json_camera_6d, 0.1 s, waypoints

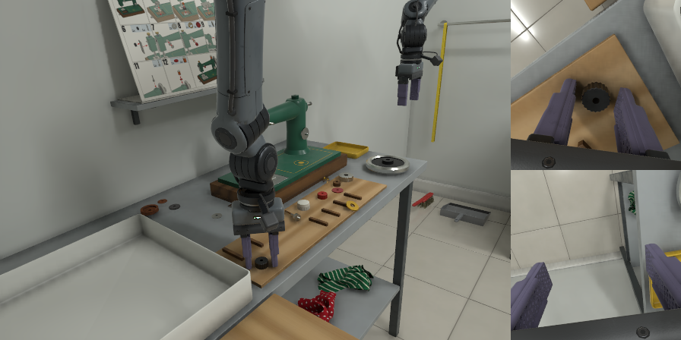R 533 -247 1253, 7 93 36, -68 31 -66, 94. L 12 177 712, 7 93 36, -100 8 -2, 40. Base. Camera 449, -7 -93 -36
{"right": {"position": [0.533, -0.247, 1.253], "rotation": [0.729, 0.197, -0.656, -0.681, 0.312, -0.663], "gripper": 0.094}, "left": {"position": [0.012, 0.177, 0.712], "rotation": [0.048, 0.360, -0.932, -0.996, 0.084, -0.019], "gripper": 0.040}, "base": [0.000, 0.000, 0.000]}

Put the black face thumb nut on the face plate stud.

{"right": {"position": [0.533, -0.247, 1.252], "rotation": [0.728, 0.187, -0.660, -0.681, 0.314, -0.662], "gripper": 0.094}, "left": {"position": [0.012, 0.177, 0.712], "rotation": [0.040, 0.368, -0.929, -0.997, 0.082, -0.010], "gripper": 0.034}, "base": [0.000, 0.000, 0.000]}
